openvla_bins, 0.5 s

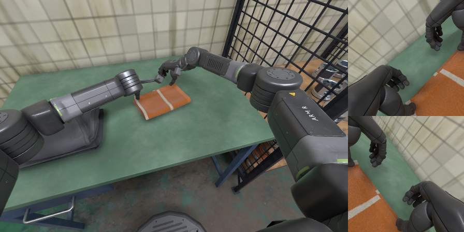R -37 -179 761, -20 52 83, -79 -59 18, 40, tips 15 19 124, 21 74 126, 4 74 125, -12 75 121, -28 77 109. L -171 -108 699, -8 46 88, 27 86 -43, 40, tips 15 -19 124, 21 -74 125, 4 -74 126, -13 -75 122, -27 -77 110. Base. Head -14 46. Camera 1335, 2 -64 -77

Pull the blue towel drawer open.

123 114 123 129 126 129 107 128 128 128 128 128 128 128 128 128 128 128 128 128 128 128 123 114 123 130 127 128 107 128 128 128 128 128 128 128 128 128 128 128 128 128 128 128 128 128 128 128 128
